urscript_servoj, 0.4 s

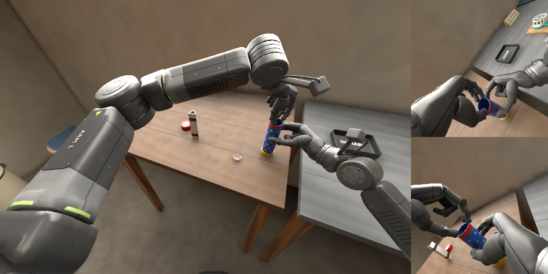R joints 51 33 -45 97 73 -26 60, 587 -6 102, 0 97 -22, 100 0 1, 33, tips 14 22 124, 23 70 126, 6 70 126, -10 43 56, -22 42 51. L joints 103 21 -79 89 67 -74 43, 589 -1 164, 1 -1 -100, -90 43 -1, 22, tips 14 -27 124, 24 -65 125, 6 -64 123, -10 -40 66, -21 -39 60. Torso joints 181. Base. Head 23 36. Camera 155 34 485, 64 31 -70, 38 -92 -6
servoj([0.8825, 0.5708, -0.7862, 1.6912, 1.2686, -0.4583, 1.0549]) # right
rq_move(167) # right
set_thumb([0.014, 0.022, 0.124]) # right
set_index([0.023, 0.070, 0.126]) # right
set_middle([0.006, 0.070, 0.126]) # right
set_ring([-0.010, 0.043, 0.056]) # right
set_little([-0.022, 0.042, 0.051]) # right
servoj([1.7919, 0.3748, -1.3751, 1.5479, 1.1777, -1.2950, 0.7503]) # left
rq_move(196) # left
set_thumb([0.014, -0.027, 0.124]) # left
set_index([0.024, -0.065, 0.125]) # left
set_middle([0.006, -0.064, 0.123]) # left
set_ring([-0.010, -0.040, 0.066]) # left
set_little([-0.021, -0.039, 0.060]) # left
set_torso([0.181])
set_base([0.000, 0.000, 0.0000])
set_head([0.3983, 0.6307])

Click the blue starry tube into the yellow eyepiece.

servoj([0.8879, 0.5703, -0.7852, 1.6898, 1.2728, -0.4609, 1.0547]) # right
rq_move(206) # right
set_thumb([0.017, 0.037, 0.121]) # right
set_index([0.023, 0.062, 0.124]) # right
set_middle([0.006, 0.062, 0.123]) # right
servoj([1.7655, 0.3778, -1.3889, 1.5529, 1.1638, -1.2763, 0.7477]) # left
rq_move(240) # left
set_thumb([0.016, -0.038, 0.122]) # left
set_index([0.023, -0.060, 0.124]) # left
set_middle([0.006, -0.062, 0.124]) # left
set_ring([-0.010, -0.040, 0.063]) # left
set_little([-0.021, -0.039, 0.057]) # left
set_torso([0.179])
set_base([0.000, 0.000, -0.0003])
